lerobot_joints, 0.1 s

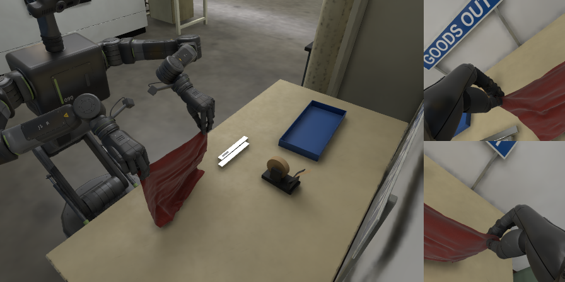R joints 97 36 -78 101 43 -78 66, 619 -124 1017, 31 0 -95, 95 -1 31, 0, tips 16 39 124, 24 49 125, 7 48 125, -10 43 56, -22 42 51. L joints 102 39 -85 102 47 -73 68, 620 137 1016, 31 0 -95, -95 0 -31, 0, tips 16 -40 126, 26 -49 125, 9 -50 127, -10 -43 56, -22 -42 51. Torso joints 223. Base. Camera 1103 -429 1592, -48 60 -64, 78 63 0
{"right_j1.pos": 97.2, "right_j2.pos": 35.9, "right_j3.pos": -78.1, "right_j4.pos": 101.2, "right_j5.pos": 43.4, "right_j6.pos": -78.1, "right_j7.pos": 66.0, "right_grip.pos": 0, "right_thumb_x.pos": 16.0, "right_thumb_y.pos": 39.1, "right_thumb_z.pos": 123.9, "right_index_x.pos": 23.7, "right_index_y.pos": 49.1, "right_index_z.pos": 125.2, "right_middle_x.pos": 7.2, "right_middle_y.pos": 47.8, "right_middle_z.pos": 125.2, "right_ring_x.pos": -10.0, "right_ring_y.pos": 43.1, "right_ring_z.pos": 55.9, "right_little_x.pos": -22.0, "right_little_y.pos": 41.6, "right_little_z.pos": 50.7, "left_j1.pos": 102.1, "left_j2.pos": 38.7, "left_j3.pos": -84.8, "left_j4.pos": 101.7, "left_j5.pos": 46.6, "left_j6.pos": -73.4, "left_j7.pos": 67.7, "left_grip.pos": 0, "left_thumb_x.pos": 15.6, "left_thumb_y.pos": -40.2, "left_thumb_z.pos": 125.8, "left_index_x.pos": 25.8, "left_index_y.pos": -49.3, "left_index_z.pos": 125.4, "left_middle_x.pos": 8.7, "left_middle_y.pos": -49.9, "left_middle_z.pos": 126.8, "left_ring_x.pos": -10.3, "left_ring_y.pos": -43.0, "left_ring_z.pos": 56.1, "left_little_x.pos": -21.9, "left_little_y.pos": -41.8, "left_little_z.pos": 51.0, "t1.pos": 223.4, "forward.pos": 0.0, "left.pos": 0.0, "turn_left.pos": 0.0}

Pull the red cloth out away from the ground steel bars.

{"right_j1.pos": 100.1, "right_j2.pos": 32.1, "right_j3.pos": -77.0, "right_j4.pos": 91.1, "right_j5.pos": 46.3, "right_j6.pos": -75.7, "right_j7.pos": 60.0, "right_grip.pos": 0, "right_thumb_x.pos": 16.8, "right_thumb_y.pos": 53.0, "right_thumb_z.pos": 118.9, "right_index_x.pos": 21.8, "right_index_y.pos": 43.1, "right_index_z.pos": 123.0, "right_middle_x.pos": 5.8, "right_middle_y.pos": 41.1, "right_middle_z.pos": 121.8, "right_ring_x.pos": -10.1, "right_ring_y.pos": 43.3, "right_ring_z.pos": 55.8, "right_little_x.pos": -21.6, "right_little_y.pos": 41.6, "right_little_z.pos": 50.5, "left_j1.pos": 104.6, "left_j2.pos": 34.9, "left_j3.pos": -83.7, "left_j4.pos": 91.6, "left_j5.pos": 50.2, "left_j6.pos": -71.1, "left_j7.pos": 61.4, "left_grip.pos": 0, "left_thumb_x.pos": 17.0, "left_thumb_y.pos": -60.3, "left_thumb_z.pos": 119.1, "left_index_x.pos": 21.7, "left_index_y.pos": -40.2, "left_index_z.pos": 121.6, "left_middle_x.pos": 5.7, "left_middle_y.pos": -39.3, "left_middle_z.pos": 121.0, "left_ring_x.pos": -10.4, "left_ring_y.pos": -43.3, "left_ring_z.pos": 56.0, "left_little_x.pos": -21.3, "left_little_y.pos": -41.0, "left_little_z.pos": 51.3, "t1.pos": 223.3, "forward.pos": 0.0, "left.pos": 0.1, "turn_left.pos": 0.0}
